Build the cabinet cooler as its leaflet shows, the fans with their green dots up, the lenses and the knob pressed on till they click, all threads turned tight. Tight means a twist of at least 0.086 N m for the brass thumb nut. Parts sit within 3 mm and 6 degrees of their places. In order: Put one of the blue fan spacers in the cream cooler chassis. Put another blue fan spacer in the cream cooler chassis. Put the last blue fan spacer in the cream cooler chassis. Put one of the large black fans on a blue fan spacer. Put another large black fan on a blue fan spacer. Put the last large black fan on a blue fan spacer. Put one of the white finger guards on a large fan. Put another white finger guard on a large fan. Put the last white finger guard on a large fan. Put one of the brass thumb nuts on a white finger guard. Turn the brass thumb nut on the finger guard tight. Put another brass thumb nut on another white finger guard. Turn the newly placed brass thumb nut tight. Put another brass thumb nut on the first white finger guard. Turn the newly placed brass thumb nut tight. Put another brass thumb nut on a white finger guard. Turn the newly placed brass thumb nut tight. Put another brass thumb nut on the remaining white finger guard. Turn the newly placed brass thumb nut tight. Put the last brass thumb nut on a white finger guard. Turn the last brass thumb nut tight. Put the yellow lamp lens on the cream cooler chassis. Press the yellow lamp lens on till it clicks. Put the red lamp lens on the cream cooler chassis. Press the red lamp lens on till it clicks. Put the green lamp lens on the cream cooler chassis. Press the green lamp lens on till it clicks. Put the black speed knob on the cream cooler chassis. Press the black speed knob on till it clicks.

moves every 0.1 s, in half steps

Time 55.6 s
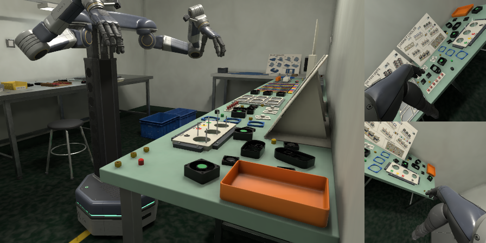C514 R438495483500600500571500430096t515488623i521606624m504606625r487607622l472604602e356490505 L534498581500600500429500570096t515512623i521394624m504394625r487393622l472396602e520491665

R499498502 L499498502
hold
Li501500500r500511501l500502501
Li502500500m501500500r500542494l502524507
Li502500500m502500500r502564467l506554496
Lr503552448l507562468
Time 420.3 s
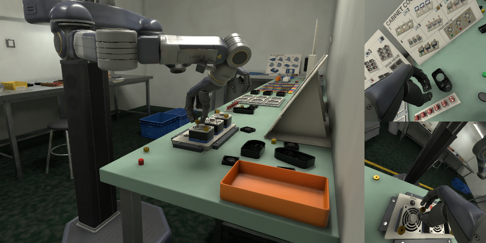C514 R512547443499600501427499568016t514531624i524562625m506563626r490541566l478539559e463494404 L568540554500600499411500546022t516472625i524435625m506435625r490460566l478460559e492512620

hold
R497500498498498499500
hold
hold
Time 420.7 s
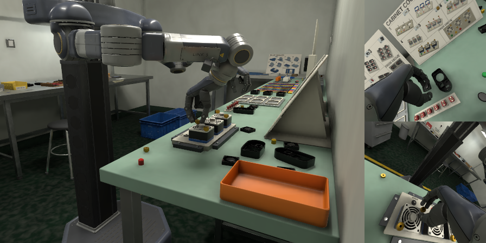C514 R512547442500600500423500564016t514531624i524562625m506563626r490541566l478539559e464494405 L568540554500600499411500547022t516472625i524435625m506435625r490460566l478460559e492512620

hold
R498500499t501504500i500497501m500495500
Rt501505500
Ri499495500m500494500
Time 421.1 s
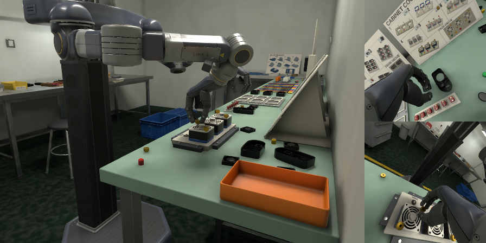C514 R512547442500600500423500564011t515534624i524561626m506560626r490541566l478539559e464494405 L568540554500600499411500546022t516472625i524435625m506435625r490460566l478460559e492512620

Rt500502499i499498499m500499499
Rt501506498i499497499m500497498r500500498l501500499
Rt501509497i499496498m500496497r500500497l501500497
R497498498500508500500
R497498498500546500500t501509497i499495498m500495498r500500497l501500497e471502475
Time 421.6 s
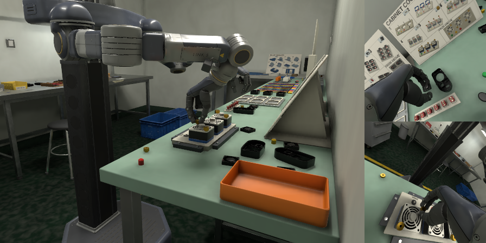C514 R512547442499600500425500566008t515536624i524559625m506559625r490541564l479539557e464494405 L568540554500600499411500546022t516472625i524435625m506435625r490460566l478460559e492512620

R497498498498588499500r500500497l501500497
R496498499498606499500e413512443
R496498499501610498500t501510497i499494499m499494498r500500497l500500498
R496498499501610498500t501512496i499494498l500500498e399502453
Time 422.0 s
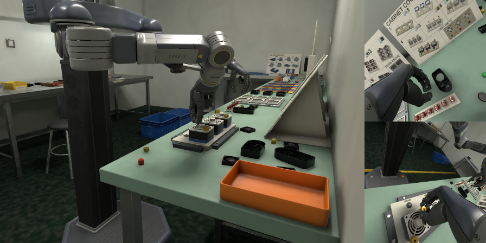C514 R512547442499600499489501599007t515536624i524559625m506558625r490540561l479539554e447496394 L568540554500600499411500547022t516472625i524435625m506435625r490460566l478460559e492512620

R496498499501610498500m499493497r500501497e402486463
R497498501501604498500i499494498m500494497r500501497l500501498
R497498501501598498500e434438484
R497498501499586497500r500501498
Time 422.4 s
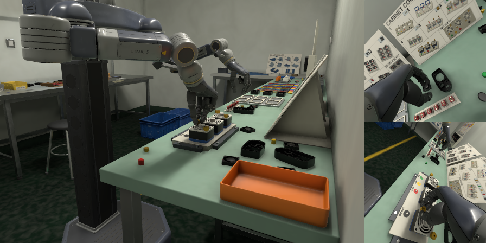C514 R512547442499600500563501578007t515536624i524559625m506558625r490541557l479540552e429488388 L567540554500600499411500546022t516472625i524435625m506435625r490460566l478460559e492512620

R497498501498572499500
R497498501500564500500r500501499l500501499e493438507
R497498501500562500500r499501499e499470504
R497498501500564500500e507508500
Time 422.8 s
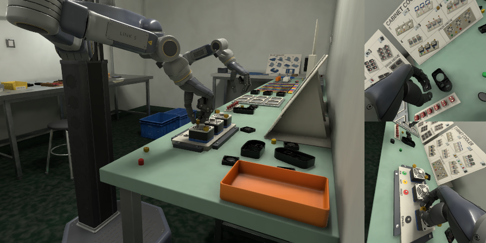C514 R512547442499600499593501537007t515536624i524559625m506558625r490542556l478541551e426476389 L568540554500600499411500546022t516472625i524435625m506435625r490460566l478460559e492512620

R499498502500564500500t500512496l500501500e516544494
R499498502501566498500r500501500e528550497
R498498499498576499500
R500498500498588499500
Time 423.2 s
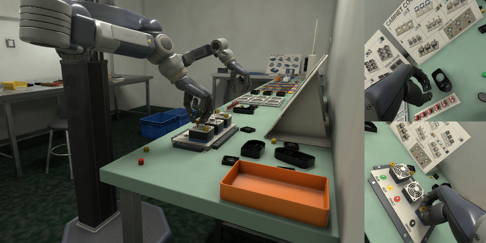C514 R511547443499600500599501485007t515537624i524559625m506558625r490543556l478542551e433483389 L568540554500600499411500546022t516472625i524435625m506435625r490460566l478460559e492512620

R500498500498598499500e598506533
R500498500500606500500
R500498500499610502500e612510559
R498500499499610502500e603476572
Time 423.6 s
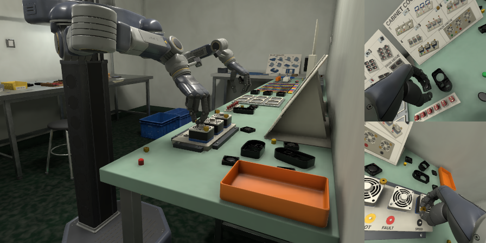C514 R512547443500600501560501420007t514536624i524558625m506558625r490543556l478542551e455486398 L568540554500600499411500546022t516472625i524435625m506435625r490460566l478460559e492512620

R498498499497586501500e570456557
R498496499497542501500
hold
hold
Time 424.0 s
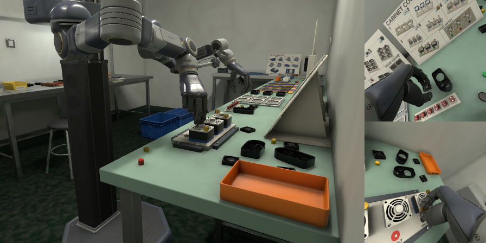C514 R512547443500600499525499403007t514536624i524558625m506558625r490543556l478542551e464481406 L568540554500600499411500546022t516472625i524435625m506435625r490460566l478460559e492512620

R497498498t502511496i499496498m500495498
Rt502510497i499496499
Rt500504499i500499500m500498500
Rt499500500i500501500m500501500
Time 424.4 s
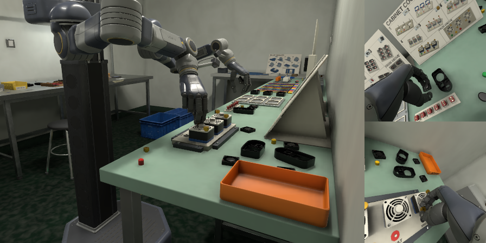C514 R512547443500600499525499403008t515535624i524559625m506558625r490543556l478542551e464481406 L568540554500600499411500546022t516472625i524435625m506435625r490460566l478460559e492512620

Rt499498500i500502500m500502500
Rt499497500i500503500m500503500
Rm500503500
hold
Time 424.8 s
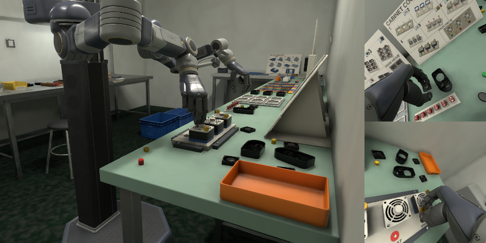C514 R512547443499600499525499403014t514532624i524561625m506561625r490543556l478542551e464481406 L568540554500600499411500546022t516472625i524435625m506435625r490460566l478460559e492512620

Rt501499500i500501500r500499502l500499501
R497500501500496500500m500501500r500498506l501498505
R498500499502458501500r500499504l500499504e471486478
R498500499503414499500r500497504l501498504
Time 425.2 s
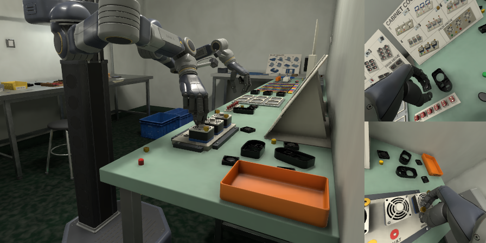C514 R512547443499600500537500407016t515532624i524562625m506562625r490541561l478540555e462479404 L568540554500600499411500546022t516472625i524435625m506435625r490460566l478460559e492512620

R495498497501394498500r500498504l501498503e407478442
R494498498501392498500t500499500r500499505l501499504
R496500499500398500500e396488454
R498500499500404500500
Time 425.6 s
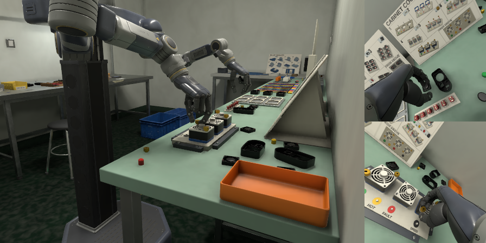C514 R512547443499600499592501461016t515531624i524562625m506562625r490540565l479539559e441476393 L567540554500600499411500546022t516472625i524435625m506435625r490460566l478460559e492512620

R498498499503412499500
R498498499503424499500
R497498498501432498500
R498498499501436498500
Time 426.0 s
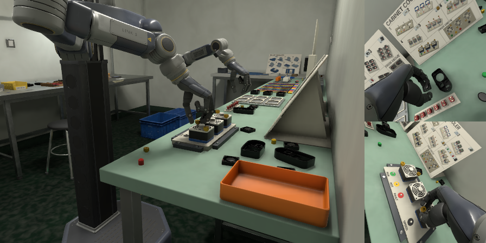C514 R511547443499600499598502520017t515531624i524562625m506563625r490540566l479539559e428476389 L568540554500600499411500546022t516472625i524435625m506435625r490460566l478460559e492512620

R499498497503438499500
R499498497503436499500
R498498499501434498500
R498500499500426500500
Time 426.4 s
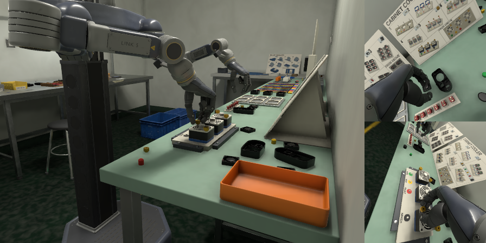C514 R512547442499600500577501563017t515531624i524562625m506563625r490540566l479539559e426487387 L568540554500600499411500546022t516472625i524435625m506435625r490460566l478460559e492512620

R500500500500412500500e549558509
R499500502500402500500
R499498502500396500500e587524528
R500498500500392500500
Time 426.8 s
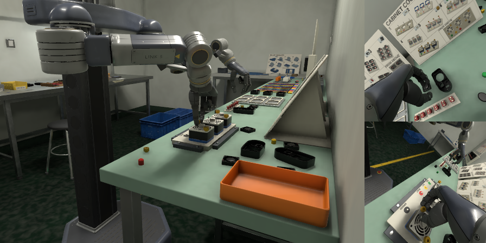C514 R512547442499600500516500599017t515531624i524562625m506563625r490540566l479539559e439497391 L568540554500600499411500547022t516472625i524435625m506435625r490460566l478460559e492513620

R500500500500390500500e601494547
R499500502500390500500
R500500500498390499500e594482561
R498498499497410501500e569468552
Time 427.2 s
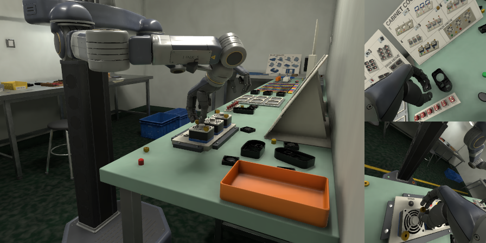C514 R512547442500600501438499578016t515531624i524562625m506563625r490540566l479539559e460495402 L568540554500600499411500546022t516472625i524435625m506435625r490460566l478460559e492512620

R498498499497454501500
hold
hold
Rt500504500i500495500m500495500
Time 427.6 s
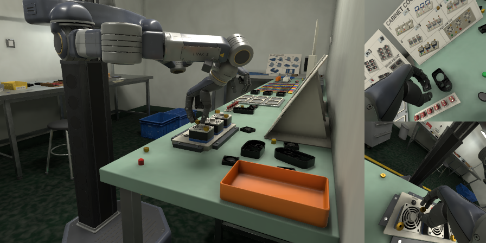C514 R512547442499600500423499564016t515531624i524562625m506563625r490540566l479539559e464493405 L568540554500600499411500546022t516472625i524435625m506435625r490460566l478460559e492513620

hold
Rt500504500i500495500m500495500
Rt500504500i499499500m500500499
Rt501504499i499497499m500498499
Rt501509497i499494498m500495498r500500497l500500498
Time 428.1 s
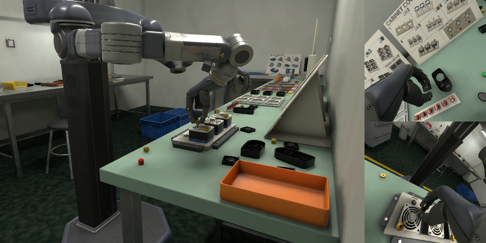C514 R512547442499600500423500564010t515534625i524559626m506560625r490540566l479539559e464493405 L568540554500600499411500546022t516472625i524435625m506435625r490460566l478460559e492513620

Rt501513495i499492497m499492497l501500497
Rr500500497
Rt501513496i498492497m499492497r500500497l501501497
Rm500493497r500500497e499516502
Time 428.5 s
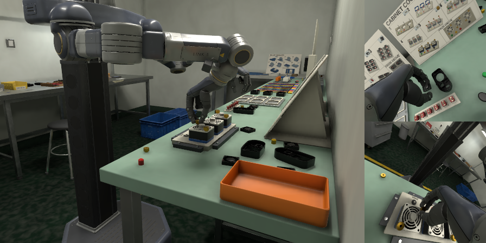C514 R512547442499600500423500564006t515536624i524557625m506558625r490540562l479539556e464493405 L568540554500600499411500546022t516472625i524435625m506435625r490460566l478460559e492513620

Rt501510497i498494498m500494498l500500498e501530503
R498498499500510500500t501508497m500495498r500500497l500500498
R497498498498550499500l500500498
R497500498498590499500t500509497i499494498r500501497l500501498e430516450
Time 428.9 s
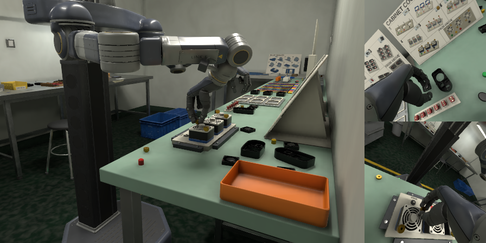C514 R512547442499600499429500570007t515536624i524558625m506558625r490540560l479540554e461498403 L568540554500600499411500546022t516472625i524435625m506435625r490460566l478460559e492512620

R497500498500608500500t500510497i499493498l500501498
R497500498500610500500t500512496m500494497
R497498498501610498500i498492497r500501499l500501499
R496498499499610497500t501512496e401510464
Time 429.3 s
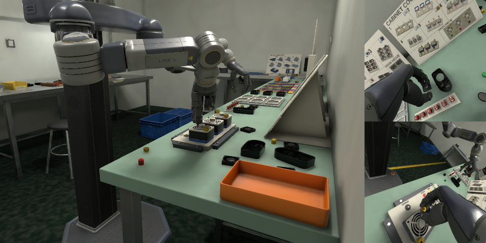C514 R512547442499600499511501599007t515536624i524557626m506558625r490541557l478541551e441503392 L568540554500600499411500546022t516472625i524435625m506435625r490460566l478460559e492512620

R497498501499604497500r500501499
R498498499501598498500r500501499e431472480
R498498499501590498500
R498498499501580498500
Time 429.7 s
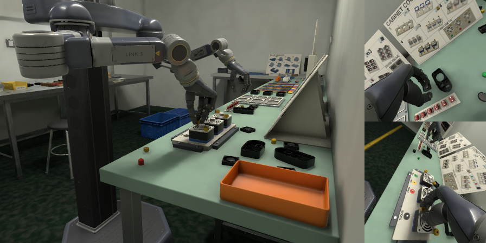C514 R512547442499600500576501565007t515536624i524557625m506557625r490542556l478541551e426497387 L568540554500600499411500546022t516472625i524435625m506435625r490460566l478460559e492512620

R497498501500576500500
R497500501499574502500e507474500 Le503500499
R497500501500574500500
R497498501498576499500
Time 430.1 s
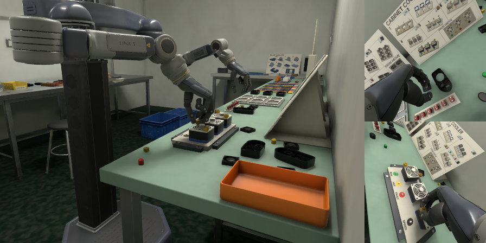C514 R512547443499600500599501514006t515536624i524557625m506557625r490542556l478541551e426492387 L568540554500600499411500546022t516472625i524435625m506435625r490460566l478460559e492512620

R497498501498582499500
R498498499500590500500e582500525
R498498499500598500500
R498498499498606499500e613506550
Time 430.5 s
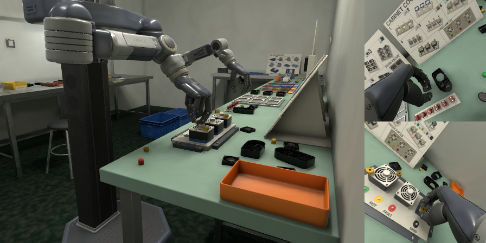C514 R512547443499600500586501449007t515535624i524557625m506557625r490542556l478541551e443493392 L568540554500600499411500546022t516472625i524435625m506435625r490460566l478460559e492512620

R498500499498610499500e613498562
R498500499499610502500e600460566 Le504500498
R497498501499582502500e567448550
R496496499499536502500
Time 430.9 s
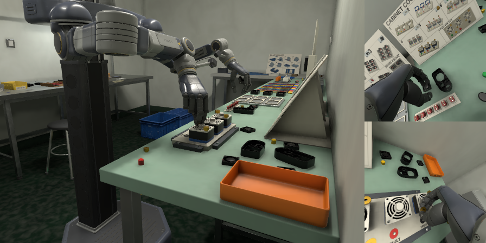C514 R512547443500600500528500404006t515535624i524557625m506557625r490542556l478541551e463487404 L568540554500600499411500546022t516472625i524435625m506435625r490460566l478460559e492512620

R497498498500508500500t500513496i499493498r499501500
R497498498
Rt500512496i499494498
Rt500506498i499497499m500498499
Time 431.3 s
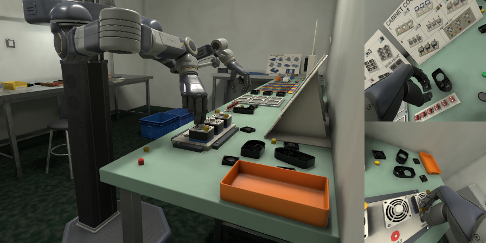C514 R512547443500600500525500403006t515535624i524557625m506557625r490543556l478541551e464486405 L568540554500600499411500546022t516472625i524435625m506435625r490460566l478460559e492512620

Rt500499500i499500500m500501500r501499500
Rt500498500i500502500m500502500
Rt500497500i500503500m500503500
hold
Ri500502500m500502500
Rt500501500
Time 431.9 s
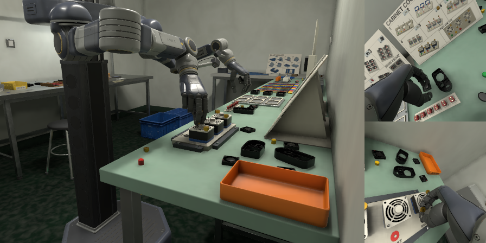C514 R512547443500600500525500403014t515532624i524560626m506561625r491542556l478542551e464486405 L568540554500600499411500546022t516472625i524435625m506435625r490460566l478460559e492512620

Rt501500500i500502500m500502500r499500503l500500502
R498500499500472500500r500499504l500499503e482464488
R498500499500426500500t500499500r500497504l501497504e447446464
R494498498502398501500i500501500r500499506l501498505
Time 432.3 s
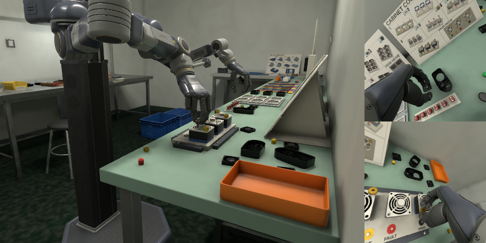C514 R512547443499600499558500418015t515532624i524562626m506562625r491540561l478539555e459480402 L568540554500600499411500547022t516472625i524435625m506435625r490460566l478460559e492512620

R494500498502392501500l501499505
R497498498501394498500r500501504
R497498501501402498500r500500502e397502459
R497500501503410499500
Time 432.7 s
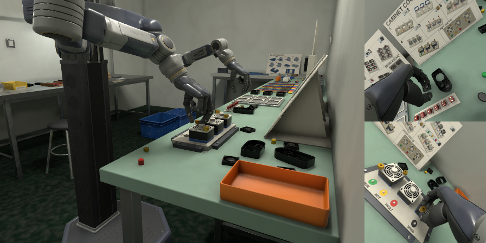C514 R512547443499600499596501474016t515531624i524563626m506562625r490540565l479539559e437479390 L568540554500600499411500547022t516472625i524435625m506435625r490460566l478460559e492513620

R498498499503420499500e435492485
R498498499501430498500
R499498497501434498500l500500501
R501498498503434499500
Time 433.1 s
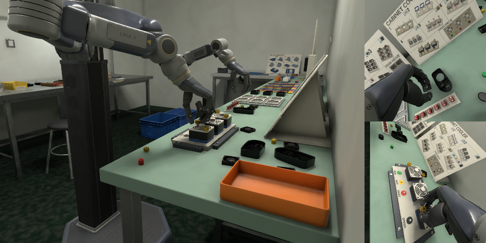C514 R511547442499600499594502535016t515531624i524563626m506562625r490540566l479539559e426479388 L568540554500600499411500546022t516472625i524435625m506435625r490460566l478460559e492512620

R501498498503434499500e493544493
R498498499501434498500e507546497
R498498499501426498500
R499500502500412500500
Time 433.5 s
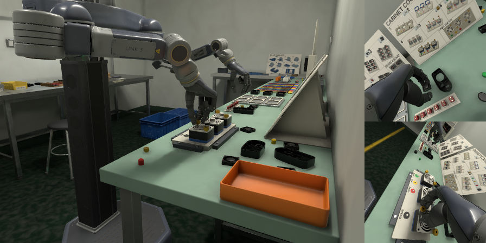C514 R512547442499600500562501579016t515531624i524563626m506563625r490540566l479539560e427489387 L568540554500600499411500546022t516472625i524435625m506435625r490460566l478460559e492513620

R499500502500404500500e568548517
R500500500500396500500e584520526
R500500500500392500500
R500498500500390500500e606500547
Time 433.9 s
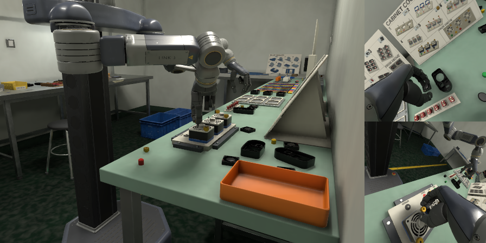C514 R512547442500600500487500599016t515531624i524563626m506563625r490540566l479539560e444497392 L568540554500600499411500546022t516472625i524435625m506435625r490460566l478460559e492513620

R498500499500390500500
R498500499497390501500e592482560
R500500500497408501500
R500498500497450501500
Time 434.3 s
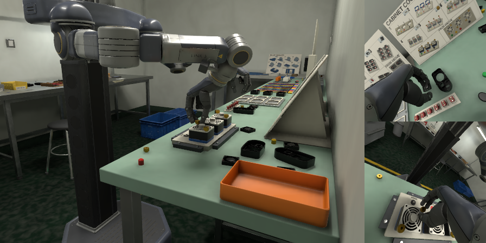C514 R512547443499600501425499566016t515531624i524563626m506563625r490540566l479539560e463494404 L568540554500600499411500546022t516472625i524435625m506435625r490460566l478460559e492512620

hold
hold
R497498498t500503501i500494500m500496501
hold
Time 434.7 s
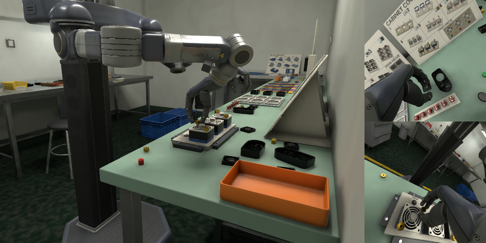C514 R512547442499600500423500564013t515532624i524560626m506561626r490540566l479539560e464494405 L568540554500600499411500547022t516472625i524435625m506435625r490460566l478460559e492512620

Rt500504500m500495500
Rt500502499i499498499m500499499
Rt500506498i499497499m500497498r500500499l500500499
Rt501510497i498495498m500495498r500500497l501500497
Rt501512496i499494497m500494497
Rt501512496i499493497m500493497r500500497e503510502
